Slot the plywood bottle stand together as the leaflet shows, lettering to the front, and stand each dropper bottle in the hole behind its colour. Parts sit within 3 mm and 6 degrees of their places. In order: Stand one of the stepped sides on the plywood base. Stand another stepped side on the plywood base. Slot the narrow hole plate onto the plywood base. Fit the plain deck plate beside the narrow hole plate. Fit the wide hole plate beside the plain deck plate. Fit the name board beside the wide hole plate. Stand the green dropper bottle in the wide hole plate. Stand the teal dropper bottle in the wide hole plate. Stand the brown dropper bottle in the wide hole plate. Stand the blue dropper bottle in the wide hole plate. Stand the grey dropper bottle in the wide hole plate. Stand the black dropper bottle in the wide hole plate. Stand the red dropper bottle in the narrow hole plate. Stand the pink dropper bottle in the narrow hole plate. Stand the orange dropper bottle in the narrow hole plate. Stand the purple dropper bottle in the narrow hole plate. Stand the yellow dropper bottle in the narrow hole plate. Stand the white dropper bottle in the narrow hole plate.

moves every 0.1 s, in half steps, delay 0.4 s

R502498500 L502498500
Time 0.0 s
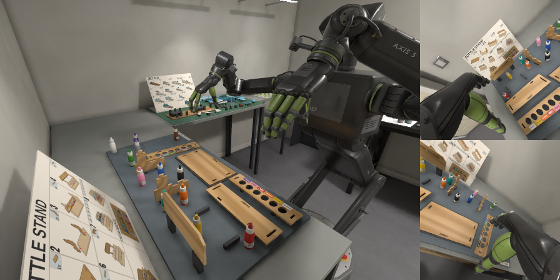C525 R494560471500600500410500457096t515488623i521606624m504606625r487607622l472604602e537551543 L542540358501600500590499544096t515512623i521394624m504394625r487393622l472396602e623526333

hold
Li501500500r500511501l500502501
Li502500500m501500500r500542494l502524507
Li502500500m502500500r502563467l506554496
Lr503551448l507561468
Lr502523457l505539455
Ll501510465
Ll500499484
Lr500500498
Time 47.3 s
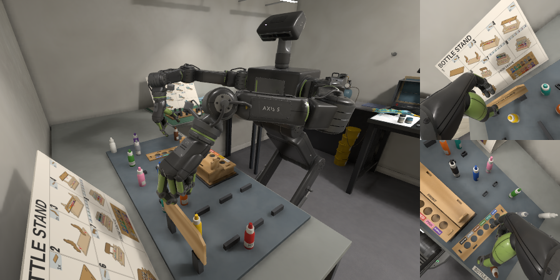C525 R454584474550582528442555440052t515502625i515592626m506544574r490540566l479539560e470532548 L480576342502600500582498557024t515473624i523434625m507433625r491459566l479461560e575537372

R498512500515534505500
R498512498514534507500
R500510498514534507500e498492478
R500510500514534509500e500488480
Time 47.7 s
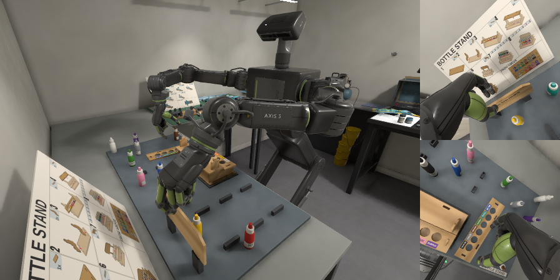C525 R453587473556580524429560463052t515502625i515592626m506544574r490540566l479539560e469532544 L480579340501600500582499557024t515473624i523434625m507433625r491459566l479461560e574538372

R500510500513534512500
R502512500513534512500
R500508498513532512500
R500510498513532512500 L502498502
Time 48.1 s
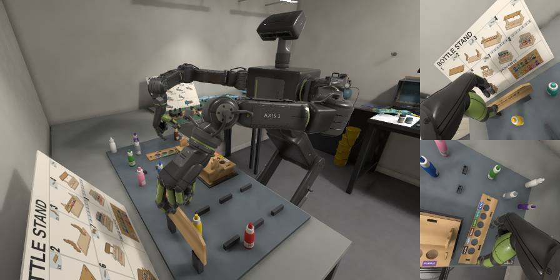C525 R452590473558580518420560490052t515502625i515592626m506544574r490540566l479539560e469531540 L480579340501600500582499557024t515473624i523434625m507433625r491459566l479461560e574538372

R500512500511534514500
R500512500509534516500
R502510500509532516500
R502510500510530518500
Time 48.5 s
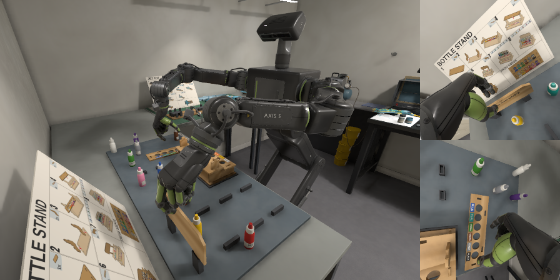C525 R452593472554583512416552516052t515502625i515592626m506544574r490540566l479539560e469530536 L480579340501600500582499557024t515473624i523434625m507433625r491459566l479461560e574539372

R502510500508530519500
R502510500508532521500
R502510500508532521500
R502510500506530521500e501496475
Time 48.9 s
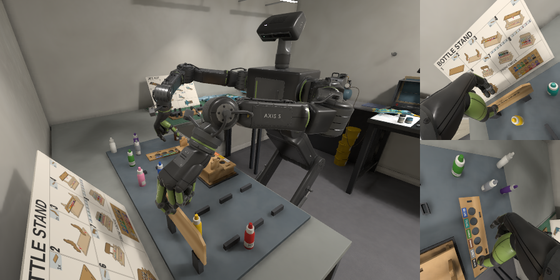C525 R451596472546588505418540541052t515502625i515592626m506544574r490540566l479539560e469530533 L480579340501600500582499557024t515473624i523434625m507433625r491459566l479461560e574539372

R504510499504528522500
R504510499505528524500
R504512499505528525500
R504512499503528526500
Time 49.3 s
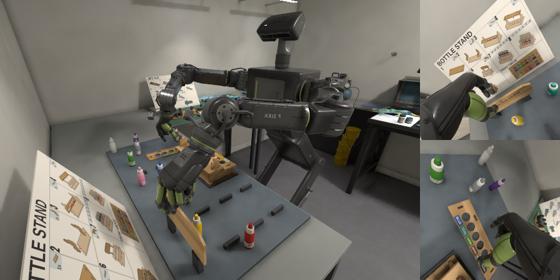C525 R451599471533594502425525562052t515502625i515592626m506544574r490540566l479539560e469530528 L480579340501600500582499557024t515473624i523434625m507433625r491459566l479461560e574539372

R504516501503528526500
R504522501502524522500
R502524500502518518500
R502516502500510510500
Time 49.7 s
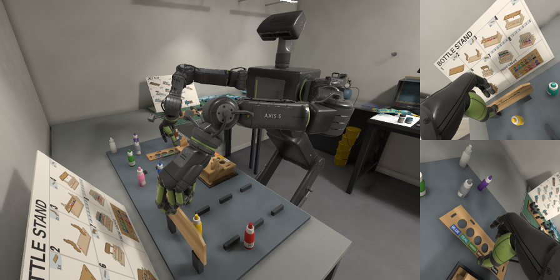C525 R451602470516599500437510577052t515502625i515592626m506544574r490540566l479539560e469530524 L480579340501600500582499557024t515473624i523434625m507433625r491459566l479461560e574538372

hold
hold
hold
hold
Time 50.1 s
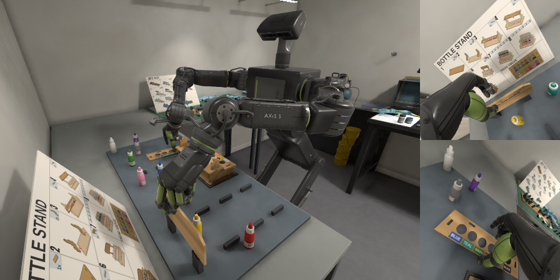C525 R450607470501600500450500586052t515502625i515592626m506544574r490540566l479539560e469533519 L480579339501600500582499557024t515473624i523434625m507433625r491459566l479461560e574538372

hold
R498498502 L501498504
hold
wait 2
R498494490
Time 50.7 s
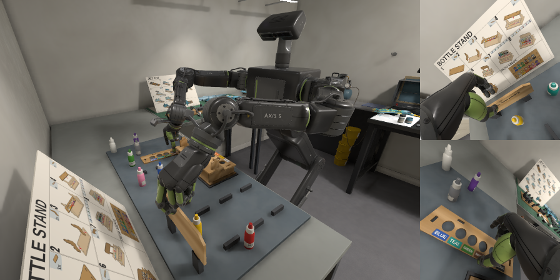C525 R451607470500600500450500587052t515502625i515592626m506544574r490540566l479539560e469534519 L480579339501600500582499557024t515473624i523434625m507433625r491459566l479461560e574538372

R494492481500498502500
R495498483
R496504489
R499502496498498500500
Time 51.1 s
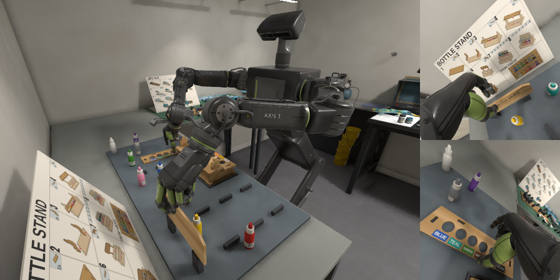C525 R450607471500600500450500587052t515502625i515592626m506544574r490540566l479539560e469534519 L480579340501600500582499557024t515473624i523434625m507433625r491459566l479461560e574538372

hold
hold
R500498502
R500500502
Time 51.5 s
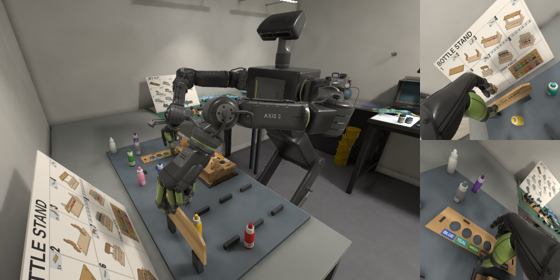C525 R449607467500600500449500586052t515502625i515592626m506544574r490540566l479539560e470534515 L480580340501600500582499557024t515473624i523434625m507433625r491459566l479461560e574538372

R502510502
R502520502
R502522502e502508489
R500516502
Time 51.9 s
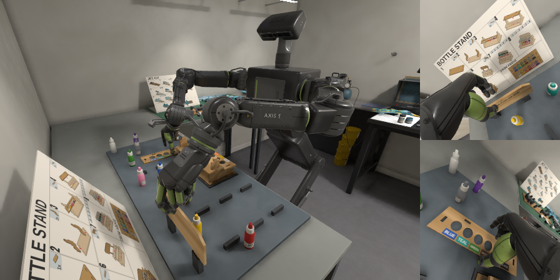C525 R449607467500600499449500586052t515502625i515592626m506544574r490540566l479539560e470534516 L480579340501600500582499557024t515473624i523434625m507433625r491459566l479461560e574538372

R500510500
R502506502t500502500i500497498
R502508502t500503498i500496496
Ri500494493
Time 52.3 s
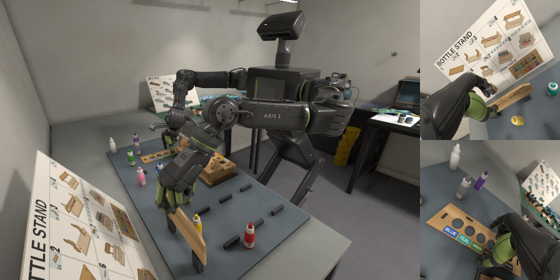C525 R449612467500600499449500586052t515502625i515592626m506544574r490540566l479539560e470536515 L480580340501600500582499557024t515473624i523434625m507433625r491459566l479461560e574538372

R500510502t500505495i500495492
R501510504t500507493i500496492
R501510506i500495493
R501508504t501507491i501495492
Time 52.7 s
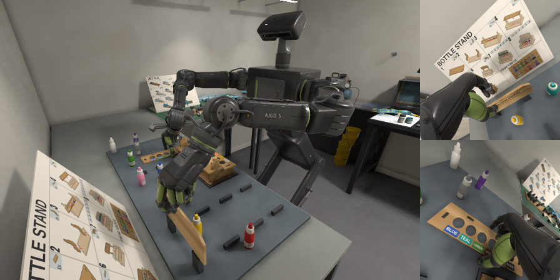C525 R449612466500600499449501586050t515502624i515589624m506544574r490540566l479539560e470536515 L480579340501600500582500557024t515473624i523434625m507433625r491459566l479461560e574538372

Rt501506493i500498499
R503504504t501510500i501492501m500500499r500500498l500500499
Rt500510502i501489501m500500497r500500497l500500498
R502504502t500511503i501488499l500500497
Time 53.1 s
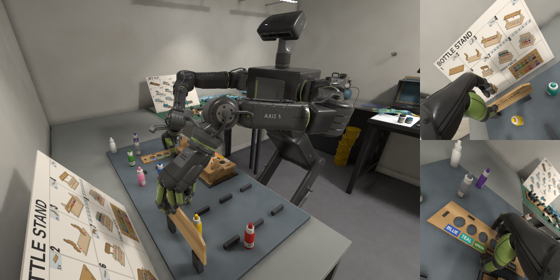C525 R449614466500600499449501586041t515508617i515582613m506544574r490540566l479539560e470537515 L480580340501600500582499557024t515473624i523434625m507433625r491459566l479461560e574538372

R500508502t500512498i502486495m500500497r500500497
R500510502502500500500t500513497i502485494m500500497r500500497l501501498
Rt500514497i502484494m500500497r500500497l501501498
R502508502
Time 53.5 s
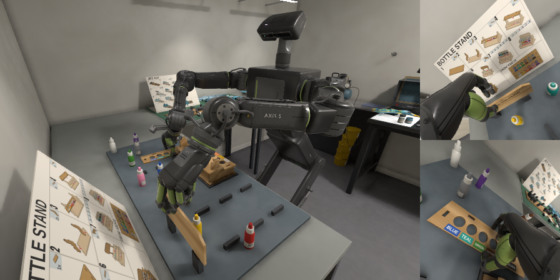C525 R449614466499600499449501586037t516511614i515583613m506544572r490540564l479539558e470537514 L480579340501600500582499557024t515473624i523434625m507433625r491459566l479461560e574538372

Rt501517498m500500497r500501498l500501498
Ri502483495
R503502504t502518498i503482495r500501498
R503480504
R502454502502496500500t501520497i503481494m500500499r499501498l500501499
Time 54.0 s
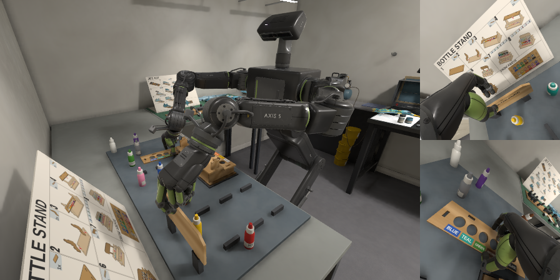C525 R449614467500600499449501586038t515511613i515582612m506544568r490540561l479540555e470537514 L480579340501600500582499557024t515473624i523434625m507433625r491459566l479461560e574538372

R502432500500484502500
R504426499500472502500t500522495i503480493m500501498l500501499
R506432499500466500500e502454520 L503496504
R505440497500464500500t500524495i503479493r500501499l500500499
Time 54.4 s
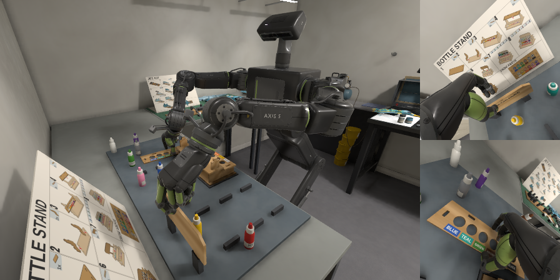C525 R449613467500600499449501586037t516511613i515582612m506544566r490541559l479541554e470537515 L480580340501600500582499557024t515473624i523434625m507433625r491459566l479461560e574539372

R507444495502466500500
R511446492500466500500
R514448487500464500500
R519450482500464500500
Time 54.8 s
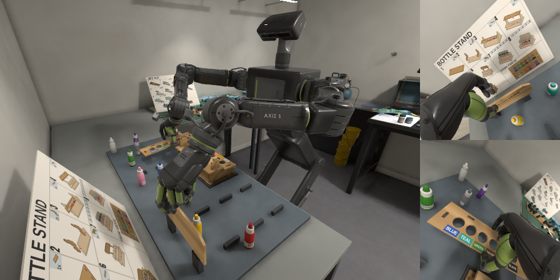C525 R449599466499600499434500575038t516511614i515582611m506545564r490542558l478542552e470528519 L480579340501600500582499557024t515473624i523434625m507433625r491459566l479461560e574538372

R528458476500464498500
R533468471500464498500
R536476466500464500500e506482491
R538482464500464500500e507482486
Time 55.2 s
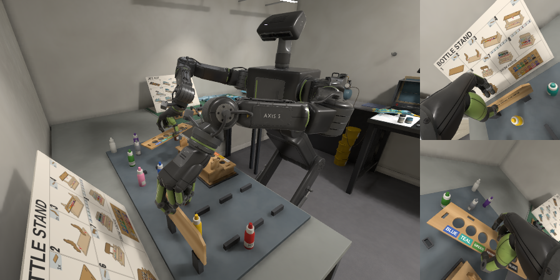C525 R451587464499600499416500555038t515510614i515582611m506545564r490543557l478542552e471521524 L480579340501600500582499557024t515473624i523434625m507433625r491459566l479461560e574538372

R540484466500464500500
R540484467498466500500
R540482467498466498500
R540480466500464498500
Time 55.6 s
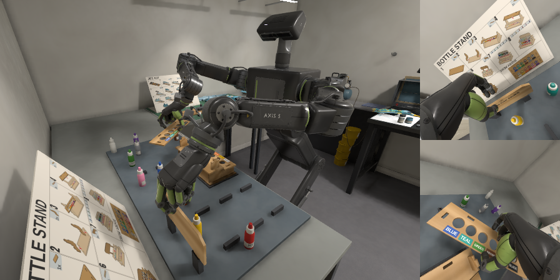C525 R458580457500600499405500530038t515510614i515582611m506545564r490543557l478542552e472516524 L480579340501600500582499557024t515473624i523434625m507433625r491459566l479461560e574538372

R540482467500464500500
R540482467498464500500
R538482468500464500500i503478493m500500499r500501499l500500499e506490489
R538484466500464498500e506490487
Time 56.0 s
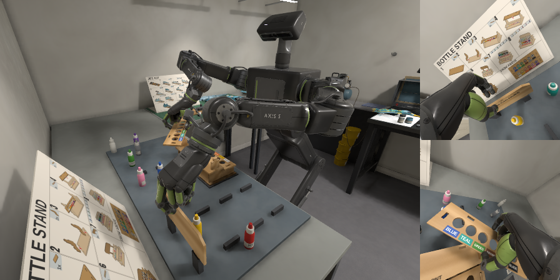C525 R466577450500600499400500504038t515510614i515582611m506545564r490543557l478542552e473514522 L480579340501600500582499557024t515473624i523434625m507433625r491459566l479461560e574538372

R540488464500464498500t502525494e503496485
R538496466500466500500e502504481
R535516469498466500500e499514484
R529534474498468498500
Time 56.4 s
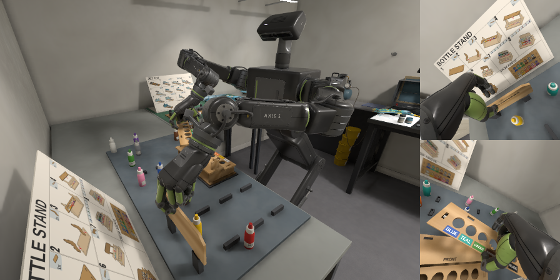C525 R475573442500600499403500476038t515510614i515582611m506545564r490543557l478542551e474512520 L480579340501600500582499557024t515473624i523434625m507433625r491459566l479461560e574538372

R518538486500480498500
R509534496500490500500
R504520499
hold
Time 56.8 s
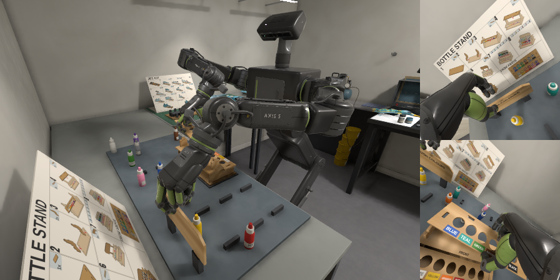C525 R482572435500600500411500455038t516510614i515582611m506545563r490543556l478542551e475512516 L480580340501600500582499557024t515473624i523434625m507433625r491459566l479461560e574538372

hold
hold
hold
R499506504497500496500
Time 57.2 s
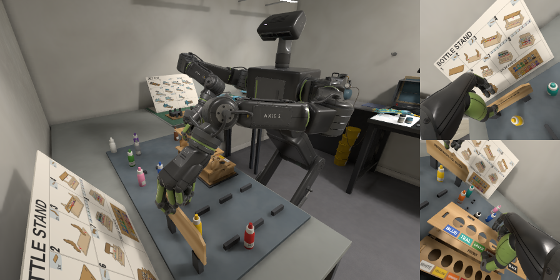C525 R485581431501600500418501443038t516510614i515582611m506545563r490543556l478542551e474517514 L480580340501600500582499557024t515473624i523434625m507433625r491459566l479461560e574538372

R497514505496498493500
R496518503496496493500
R496516503496498493500
hold
R500500502500500498500
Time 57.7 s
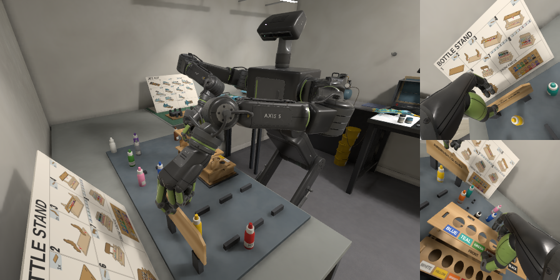C525 R485582431503600499418501443038t516510614i515582611m506545563r490543556l478542551e473517515 L480579340501600500582499557024t515473624i523434625m507433625r491459566l479461560e574538372

R502498502
hold
hold
hold
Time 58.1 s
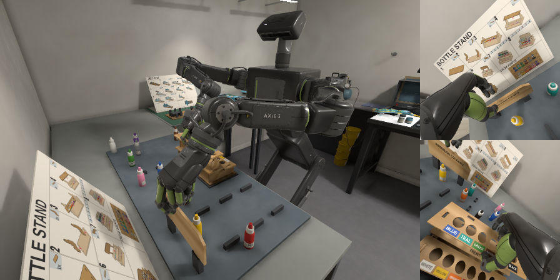C525 R484585431507600497419504441038t516510614i515582611m506545563r490543556l478542551e472521517 L480579340501600500582499557024t515473624i523434625m507433625r491459566l479461560e574538372

R503502504
R503504504t500525494l501500500
R500506502
R500506502
R500506502
R500504502
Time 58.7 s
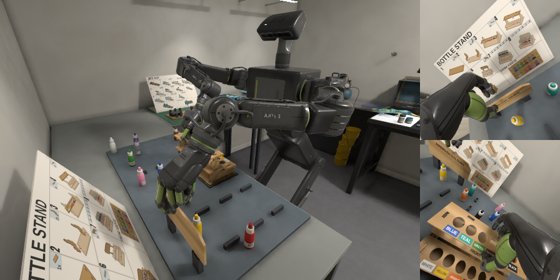C525 R485585431507600497419504441038t516510614i515582611m506545563r490543556l478542551e472521517 L480579340501600500582499557024t515473624i523434625m507433625r491459566l479461560e574538372

R500502502
hold
hold
hold
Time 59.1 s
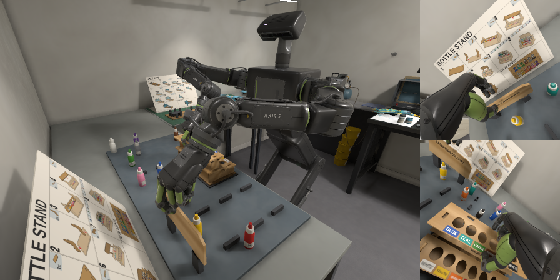C525 R485587432507600497419504441038t515510614i515582611m506545563r490543556l478542551e472522517 L480579340501600500582499557024t515473624i523434625m507433625r491459566l479461560e574538372

R503502504
R503508504498502498500
R500510502
R500508502498500498500e500502500
hold
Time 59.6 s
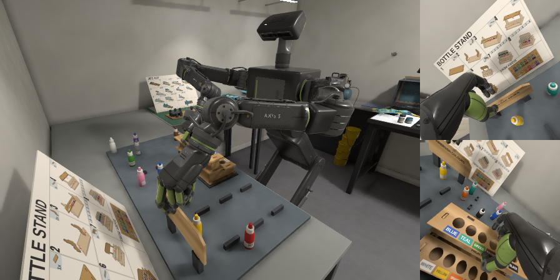C525 R485588431507600497419504441038t515510614i515582611m506545563r490543556l478542551e471522517 L480579340501600500582499557024t515473624i523434625m507433625r491459566l479461560e574538372

hold
hold
hold
hold
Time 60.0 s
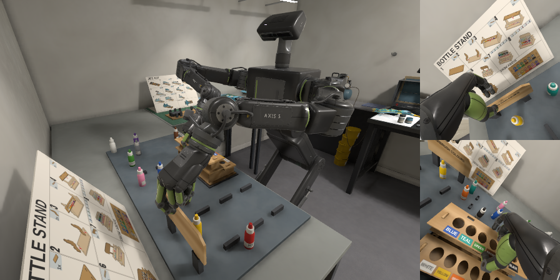C525 R485590431508600496419504442038t515510614i515582611m506545563r490543556l478542551e471523517 L480580340501600500582499557024t515473624i523434625m507433625r491459566l479461560e574538372

L503510504
L503520504500498500500
L502526502
L500524502
L500526502
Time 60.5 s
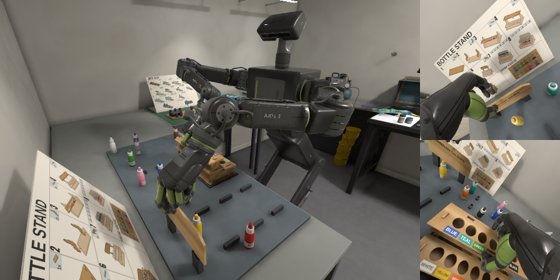C525 R485590431508600496419504442038t515510614i515582611m506545563r490543556l478542551e471523517 L480580340501600500582499557024t515473624i523434625m507433625r491459566l479461560e574538372

L502524502t500495500i500505500m500505500
L502516502e498502500
L500508502i500505500m500505500
L501502504t500496500i500505500m500505500
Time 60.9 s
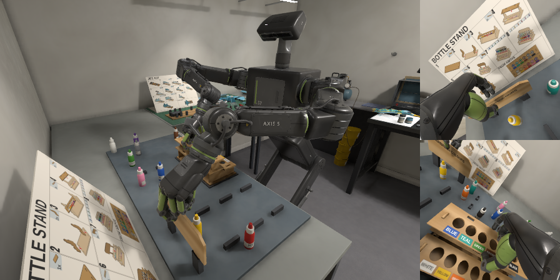C525 R485590431508600496419504442038t515510614i515582611m506545563r490543556l478542551e471523517 L480586340501600500581499558024t515473624i523434625m507433625r491459566l479461560e575541372

Li500505500m500505500
Lt500497500i500505500m500505500
Lt500496500i500505500m500505500
Lt500496500i500505500m500505500
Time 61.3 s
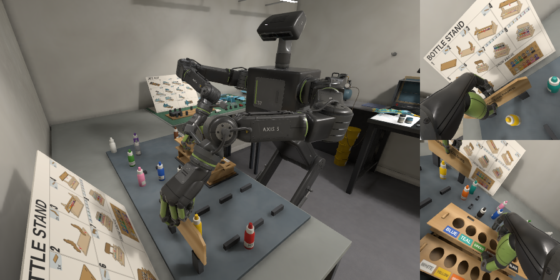C525 R485590431508600496419504442038t515510614i515582611m506545563r490543556l478542551e471523517 L480589340501600500581499558015t515468624i524438625m507438625r491459566l479461560e575542372

Lt500496500i500505500m500505500
Lt500497499i500502499m499502499l500500499
Lt501493497i499503498m499503497r500500498l500500498
Lt501488495i498504497m499504496r499500497l501500497
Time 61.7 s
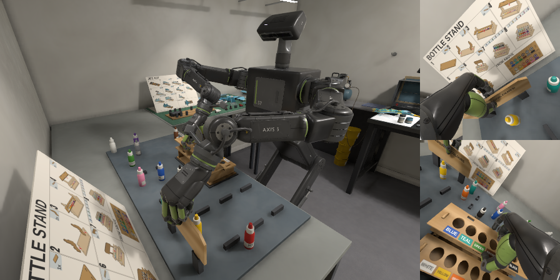C525 R485590431508600496419504442038t515510614i515582611m506545563r490543556l478542551e471523517 L480590340501600500581499558005t515464624i524445626m507445626r491459566l479461560e575542372

Lt501489496
Rt501519496i503483496 Li499505498m500505498r500500497l501499497
R500498502t500507499i501494499 Li499506498r500500497
R500496502t500499502i500501502 L500492502l501500498
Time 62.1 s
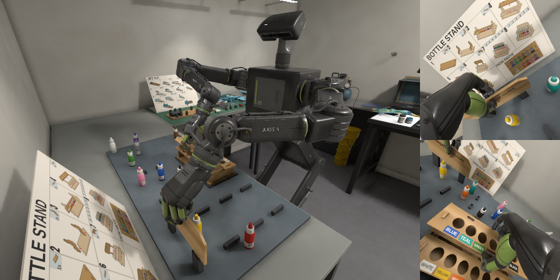C525 R485590431508600496419504442038t515510614i515582611m506545563r490543556l478542551e471523517 L480590340501600500581499558003t515464624i524446625m506446625r491459565l478461559e575542372

Rt499496505i499503505 L500474502r500500497l500500498
Rt500495508i500506509 L500450502
Rt500489509i501509512m500499505r500498503l500498504 L503430504r500499497l500500498
R501496504t499493506i501505509m500500506r500499503l500499503 L502422508
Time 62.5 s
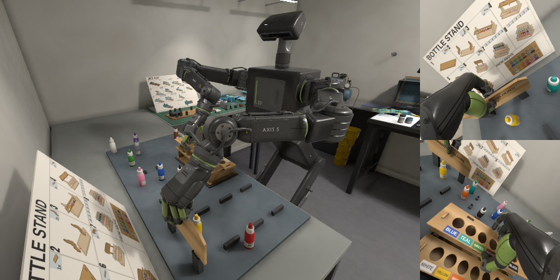C525 R485590431508600496419504442038t515510614i515582611m506545563r490543556l478542551e471523517 L480590340501600500582499558002t515463624i524446625m506446625r490459561l479460556e575542372

R501476504t500498503i500503504m500500506r500499505l501498506 L502428528r500499498l500499498
R499452506500498502500t502501500m500500506r500499503l501499504 L500440553
R493436518501486506500t501501500m500499505r500497504l500500503 L502454579e506474499
R486430533500474510500m500499504r500498504l500500502 L501464600r499499499l500499499e502478500
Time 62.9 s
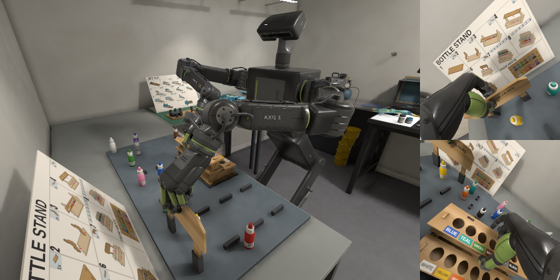C525 R485589431508600496419504442048t515504622i515589622m506545564r490543557l478541552e471523517 L480581340501600500581499558002t515463624i523446625m506446625r490459559l479460553e575539372

R480440551500468512500 L501474610e498484502
R474456562500466512500l501500502 L500480612e491488506
R471466567500466512500r500501501 L501484610e484486509
R469468567500464512500 L501486610e480488512
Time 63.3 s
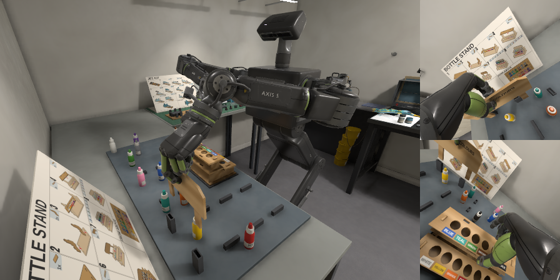C525 R483579434505600496423502436052t516501625i515592626m506544573r490540563l478539557e472519520 L480567352501600499581500558002t515463624i523446625m506446625r490458557l478459552e576533372

R471472567502464512500 L501490608e471484518
R471472567503464514500 L501488608e467486521
R471472567501464514500 L503486609e460484526
R471472567501466514500 L503486609
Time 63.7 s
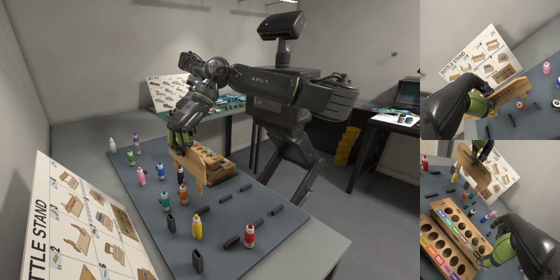C525 R478571445497600497439496421052t515501625i515592626m506543574r490540565l479539559e472516539 L480563373500600499581500558002t515463624i523446625m506446625r490458556l478458551e575529373

R471472567503466514500 L501486608
R471472567502464512500 L501486606500500498500
R471478567502466512500 L501490598
R474488562502470512500 L503498585
